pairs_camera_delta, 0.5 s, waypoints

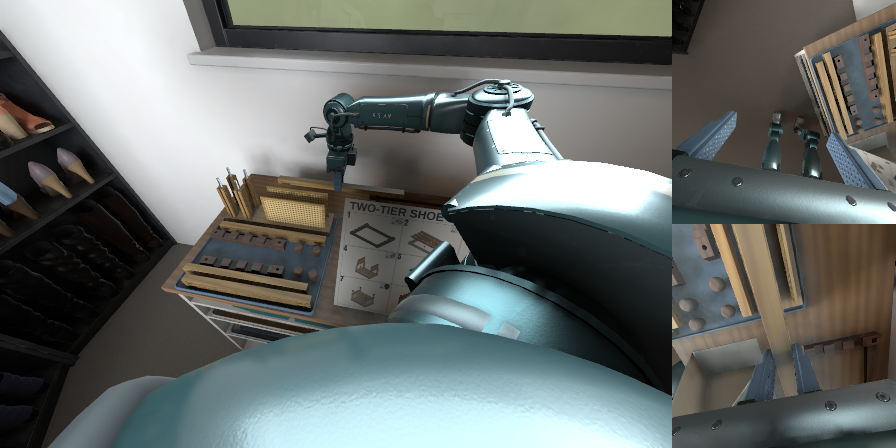R 9 -118 666, 0 68 73, 20 -72 67, 22. L -458 -9 249, 0 68 73, 74 -49 46, 110. Base. Head -42 47. Camera 612, 0 -68 -73

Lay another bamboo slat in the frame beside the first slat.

R: position x=+132 y=+1 z=+46 grip=-22 | L: position x=+0 y=+0 z=+0 | base forward=+0 left=+0 turn_left=+0.0
